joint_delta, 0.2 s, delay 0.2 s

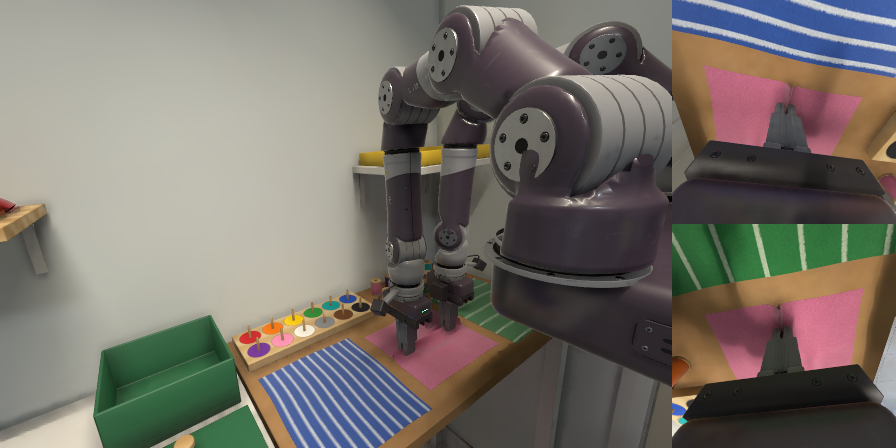R joints -28 45 46 86 2 3 -64, 349 -37 818, 0 0 -100, -100 0 0, 3. L joints -17 51 34 99 -3 -4 -70, 350 98 818, 0 -1 -100, 100 -1 0, 3. Torso joints 811. Base. Camera -58 519 1246, 81 -52 -25, -55 -83 -7

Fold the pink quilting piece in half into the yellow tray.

R502412490566485533516502 L500420475578482529518501 B500500500
